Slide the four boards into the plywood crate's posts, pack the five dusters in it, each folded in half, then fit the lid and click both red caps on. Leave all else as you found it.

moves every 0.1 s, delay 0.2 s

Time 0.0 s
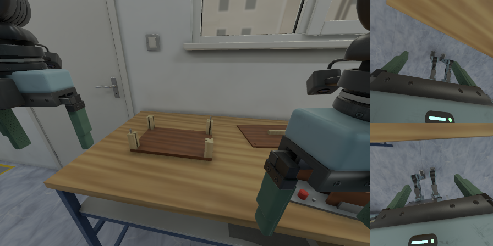C525 R537541272500600501600500500110e611511268 L442536301501600501600499500110e383511260 E500525

hold
E490501
E466503
E433506
E401509
E379511
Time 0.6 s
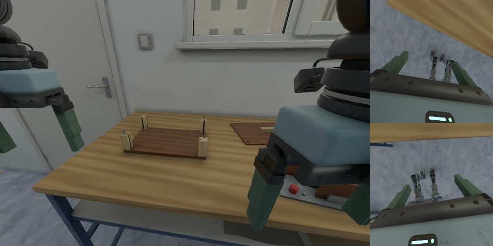C526 R534541274500600501600500507110e607511276 L437536297501600501600499508110e381511251 E496526

E371512
E378511
E401509
E437506
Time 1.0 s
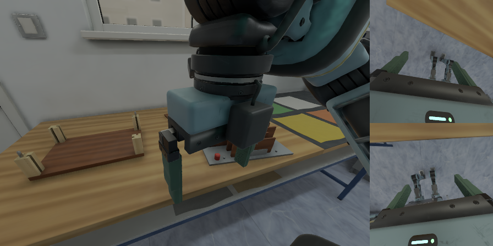C529 R506540285499600500584500555110e570510322 L411535257500600501583499555110e384510189 E466529

hold
hold
hold
hold
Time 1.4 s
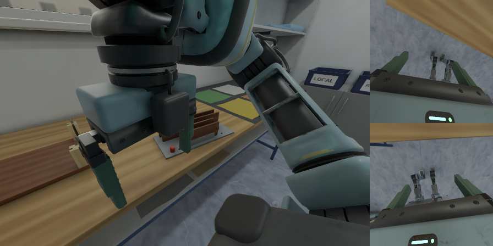C530 R490540284499600500565500576110e541510337 L406534231500600501565499576110e399509159 E450530

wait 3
B505501501
B515503502
B527506503
B538509504
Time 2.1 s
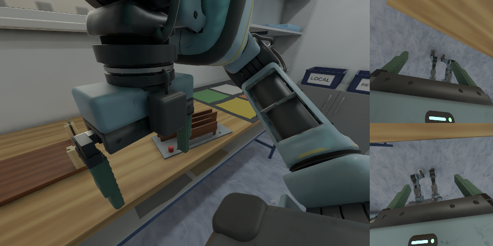C530 R490540284499600500565500576110e539510338 L406534230500600501564499577110e399509158 E450530

B547511505
B555512507
B560513507
B562514507
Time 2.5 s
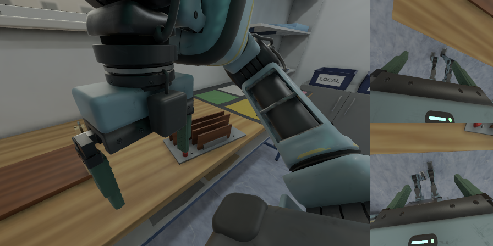C530 R490540284499600500565500576110e540510338 L406534230500600501564499577110e399509158 E450530

B562514507
B560514508
B554513507
B547511506
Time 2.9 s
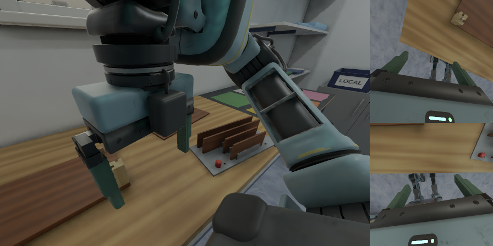C530 R490540284499600500565500576110e540509338 L406534230500600501564499577110e400509158 E450530

B538508504
B527506503
B515503502
hold
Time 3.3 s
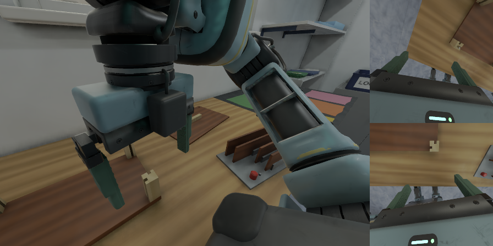C530 R490540284500600500565500576110e541509338 L406535230500600501564499576110e400509158 E450530

hold
hold
hold
hold
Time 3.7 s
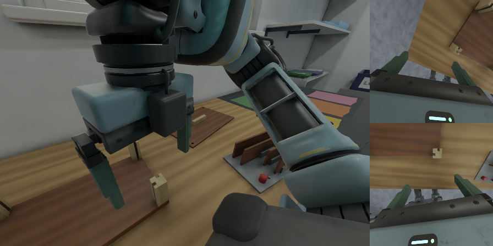C530 R490540284499600500565500576110e540510338 L406534230500600501564499576110e399509158 E450530

hold
hold
E501500
E514506
E542520
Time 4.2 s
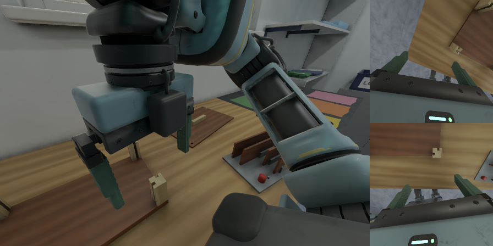C530 R490540284499600500565500576110e540510338 L406534230500600501564499577110e399509158 E450530

E574535
E597546
E602548
E585540
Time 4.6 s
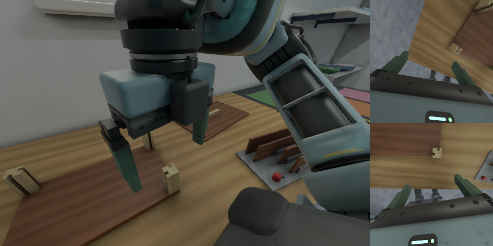C534 R498538286499600500575500566110e555508331 L407533244500600501575499566110e391507174 E458534

E553525
hold
hold
hold
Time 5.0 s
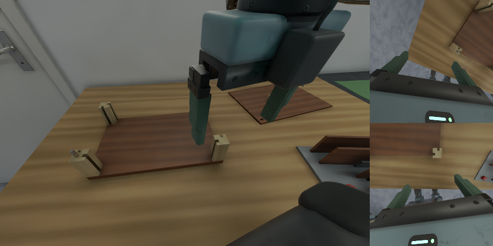C544 R520534284499600500594500533110e590504305 L420529280500600501594499534110e379504221 E480544

hold
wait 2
L500499500
R500496500e494506506 L500496500e499505506
R500489499e489509512 L500489499e498507511
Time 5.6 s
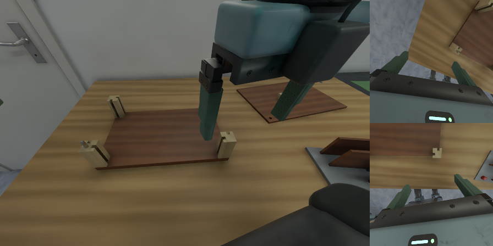C545 R522534284499600500595500530110e593504303 L422529283500600501595499531110e378503225 E482545

R500483500e487505512 L500484500e499502512
R500479500501500500500e487499509 L500479500e501491507
R500474500e487494506 L500474499e503480501
R500473499e491488502 L501472499e504474497
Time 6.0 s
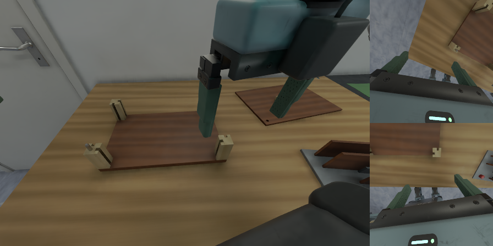C545 R521533285499600501595501530110e588511307 L422528284501600501595499531110e377510230 E482545

R500478500e497484499 L500477500501500500500e503478498
R500481500e500482498 L500481500e502481498
R500481500e501480497 L500481500e502480498
R500480500e502480497 L500480500e502479498
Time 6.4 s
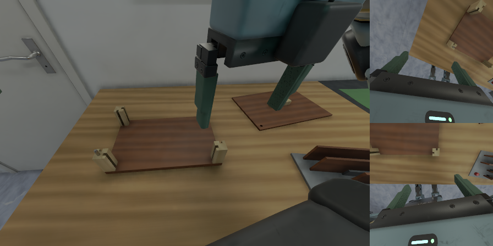C545 R521532287499600501595500530110e584515311 L421526286500600502595499531110e378510232 E482545

R500478500e502479496 L500479500e503478498
R500480500e501481497 L500481500e503480498
R500484500e501483497 L500483500e502483499
R500485500e502483497 L500484500e502484500
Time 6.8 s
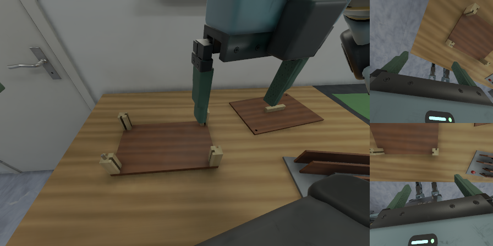C545 R520531289499600501595500530110e584515312 L420526288500600502595499531110e378509233 E482545

R500483500e501483497 L500483500e502482499
R500482500e501482497 L500483500e502482499
R500483500e502483497 L500484501e502483500
R500488501e503485497 L500488501499500500500e501486500
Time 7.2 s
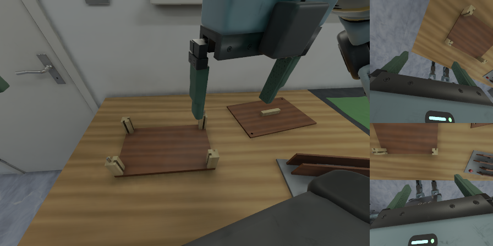C545 R519532292499600501595500530110e583516313 L419526290500600502595499531110e378510235 E482545

R499495501499500500500e503491498 L500495501e500491500
L499500501
hold
R501499500 L500499500
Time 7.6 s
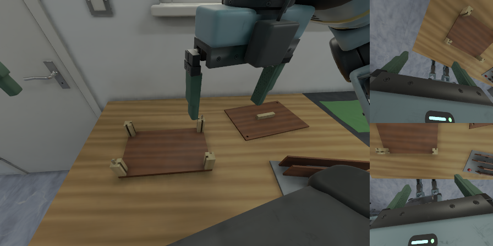C545 R518536295499600500595501530110e583517315 L418530294501600501595499531110e378512238 E482545

hold
hold
R506502503500504500497e512497496
R513506506500508500492e523494491
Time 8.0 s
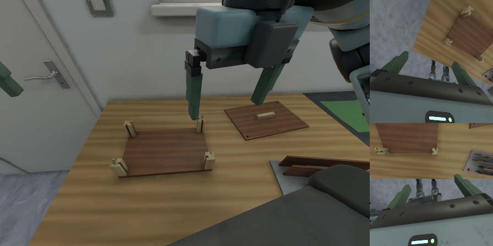C545 R518535295499600500595501530110e584517314 L418530294501600501595499531110e378512238 E482545

R521509509500511500500e532494487
R526510512500514500494e539495483
R528512513500516500500e540496480
R529513514500517500494e537502481
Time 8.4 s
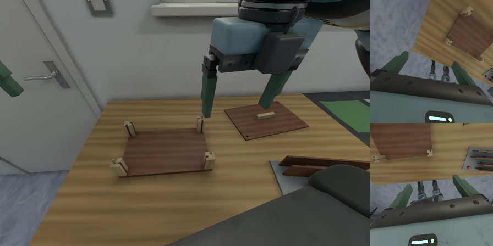C545 R525539298500600500598500518096e592516311 L418530294501600501595499531110e378512238 E482545

R530512514500517500500e532509484
R530513514500517500493e529514486
R530514514500517500500e528515485
R530513515500518500495
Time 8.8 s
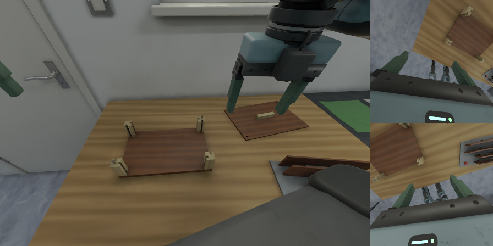C545 R538545304499600500600501492084e609517303 L418530294501600501595499531110e378512238 E482545

R530513514500518499500
R530513514500517499493
R530513514501517500500
R530513514501517500494
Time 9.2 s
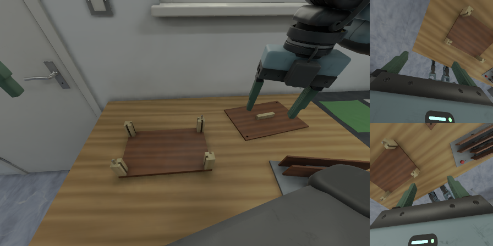C545 R551551311500600500594500465072e620524297 L418531294501600501595499531110e378512238 E482545

R530513514500517499500
R530513513500517500495
R530513510500517500500
R531514507500517500494
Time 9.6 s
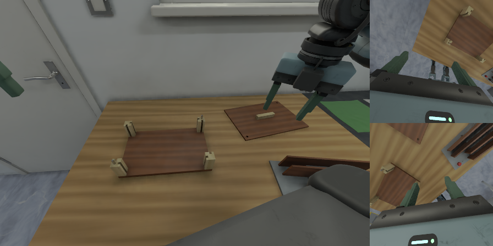C545 R565557317500600500582500442060e629531289 L418531294501600501595499531110e378512238 E482545

R533515502500517500500
R534515498500517500494
R535515494500517499500
R536515492500517499495
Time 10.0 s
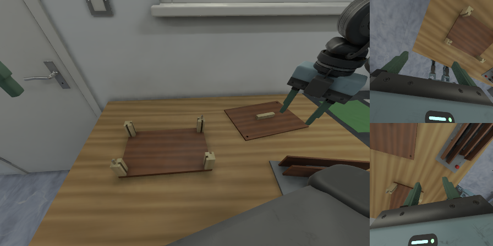C545 R579563319499600500564500423048e637537279 L418531294501600501595499531110e378512238 E482545

R536515491500517500500
R536515491501517500494e513514465
R537516491501517500500e511515466
R537516490500517500495e508513467
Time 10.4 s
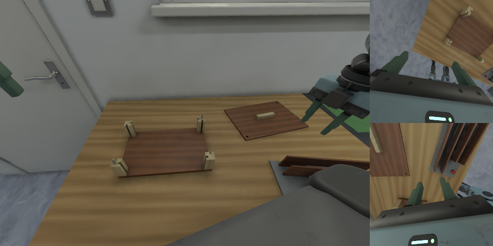C545 R595570316500600500541500409037e643542265 L418530294501600501595499531110e378512238 E482545

R536515490500517500500e506508467
R536517491500517500493e504501465
R537521491500517500500e503493464
R535524491499517499500
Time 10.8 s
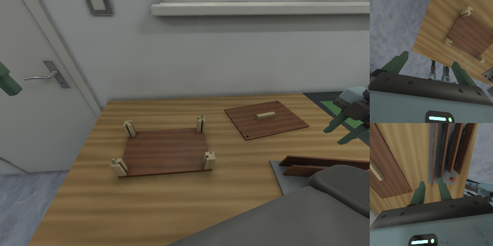C545 R611577311499600501517501401026e647547249 L418530294500600501595499531110e378512238 E482545

R527526493500513499500
R518528495500509500500
R509525498
R503519500
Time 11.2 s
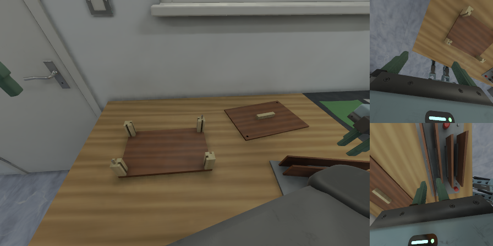C545 R625588308500600500494500400025e648545236 L418530294501600501595499531110e378511238 E482545

R500509500501500500500
hold
R500500500
hold
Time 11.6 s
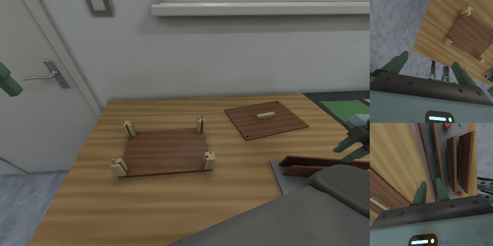C545 R626594307500600500492500400025e648545233 L418530294500600501595499531110e378511238 E482545

R500501500
R500508501499501500500
R501517503e500502504
R501521503e500503504
R500520501e500503501
